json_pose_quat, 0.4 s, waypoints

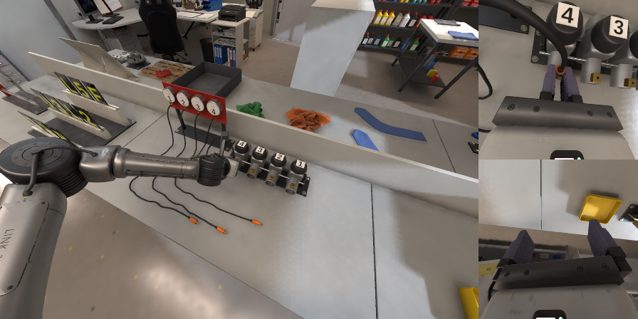R 362 -507 1140, 0 0 -100, 0 -100 0, 94. L 604 79 915, 71 -24 -67, -32 -95 0, 13. Head 7 52. Camera 236 8 1408, 61 7 -79, 12 -99 0
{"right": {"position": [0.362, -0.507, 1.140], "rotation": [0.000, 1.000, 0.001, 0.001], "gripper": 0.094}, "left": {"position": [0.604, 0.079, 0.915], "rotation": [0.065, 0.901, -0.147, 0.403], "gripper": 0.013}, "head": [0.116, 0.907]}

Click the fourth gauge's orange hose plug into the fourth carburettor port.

{"right": {"position": [0.361, -0.506, 1.140], "rotation": [0.000, 1.000, 0.001, 0.000]}, "left": {"position": [0.599, 0.080, 0.896], "rotation": [0.062, 0.906, -0.149, 0.390], "gripper": 0.000}}
